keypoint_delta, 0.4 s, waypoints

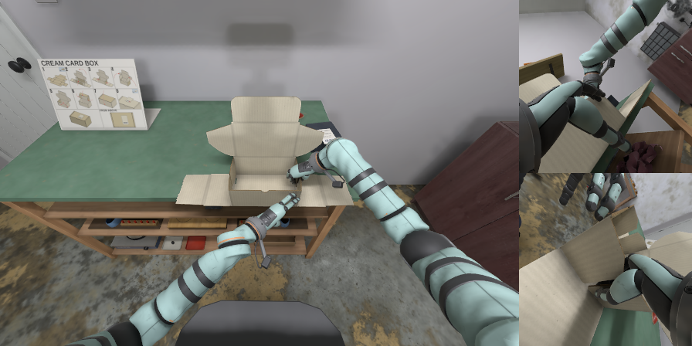R 127 537 418, 0 97 26, -100 0 0, 0, tips 11 30 104, 17 40 104, 4 40 104. L 86 523 289, 52 69 49, -50 72 -48, 81, tips 13 11 103, 18 -89 104, 4 -90 105. Base. Head 1 44. Camera 1390, 0 76 65, 100 0 0

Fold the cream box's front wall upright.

R496503492503496515503496517t505517493i500495498m500491495 L500501503503498502498504498t500499500i501500500m499498500 B500500500
